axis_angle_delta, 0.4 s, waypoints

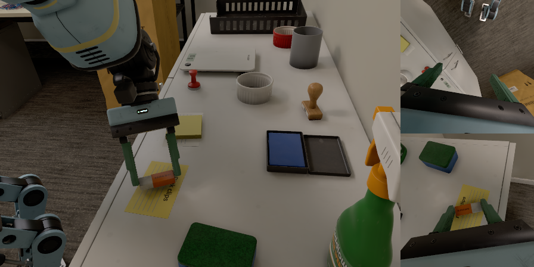R 336 -521 33, -20 -55 -81, -94 35 -1, 61. L 431 -38 265, 0 0 -100, 0 100 0, 110. Camera 185 -893 400, 45 67 -59, 81 -59 -6

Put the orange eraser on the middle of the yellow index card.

right position: 0.0 0.0 -1.2; rotation: 0.49 -0.87 0.02 0.4; gripper: 7.8
